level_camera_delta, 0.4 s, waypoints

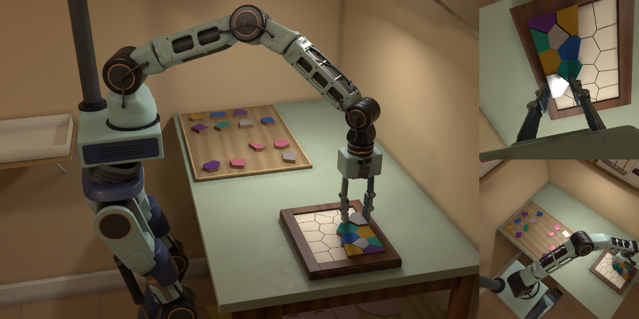R 276 850 1299, 0 100 -1, -98 0 -20, 46. Base. Camera 907, -1 47 89, 100 3 0

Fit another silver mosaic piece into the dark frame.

R500500500501500500510 B500500500
